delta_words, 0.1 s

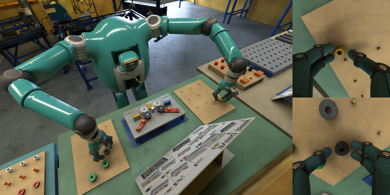R -241 623 239, 0 100 0, 29 0 96, 36, tips 0 -27 145, 12 26 147, -12 26 147. L 399 626 531, -1 100 0, -100 -1 -3, 25, tips 0 21 145, 12 -21 147, -12 -20 147. Base. Camera 650, -5 74 67, 100 7 0

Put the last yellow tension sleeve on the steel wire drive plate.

R down 7 tipaway 0 open 1t500500500i500500500m500500500 L down 7 tipaway 0 open 1t500500500i500500500m500500500 B500500500
